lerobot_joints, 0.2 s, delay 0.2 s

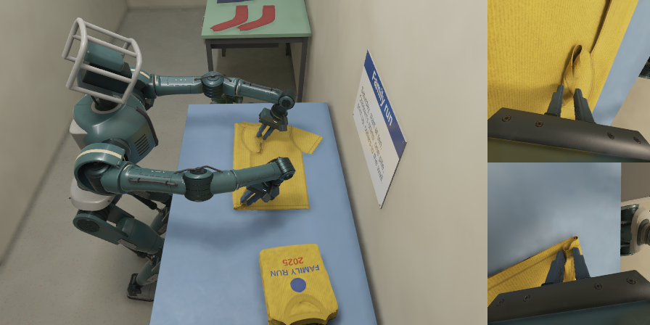R joints 96 15 -118 50 -49 106 -60, 486 -164 815, -61 0 -79, -79 0 61, 18. L joints 88 8 -99 26 107 -112 -72, 552 182 815, -48 0 -88, -88 1 48, 20. Torso joints 260. Base. Camera 511 -1020 1906, -2 69 -72, 100 1 -3
{"right_j1.pos": 95.9, "right_j2.pos": 15.5, "right_j3.pos": -118.4, "right_j4.pos": 50.4, "right_j5.pos": -49.1, "right_j6.pos": 106.2, "right_j7.pos": -59.7, "right_grip.pos": 16, "left_j1.pos": 88.4, "left_j2.pos": 8.2, "left_j3.pos": -98.9, "left_j4.pos": 25.9, "left_j5.pos": 106.6, "left_j6.pos": -111.6, "left_j7.pos": -71.8, "left_grip.pos": 19, "t1.pos": 260.4, "forward.pos": 0.0, "left.pos": 0.0, "turn_left.pos": 0.0}

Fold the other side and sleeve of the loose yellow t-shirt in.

{"right_j1.pos": 102.1, "right_j2.pos": 19.0, "right_j3.pos": -119.4, "right_j4.pos": 59.6, "right_j5.pos": -51.8, "right_j6.pos": 97.3, "right_j7.pos": -56.5, "right_grip.pos": 25, "left_j1.pos": 91.5, "left_j2.pos": 13.5, "left_j3.pos": -97.8, "left_j4.pos": 37.0, "left_j5.pos": 105.2, "left_j6.pos": -105.1, "left_j7.pos": -66.6, "left_grip.pos": 22, "t1.pos": 259.8, "forward.pos": -0.1, "left.pos": 0.0, "turn_left.pos": 0.0}
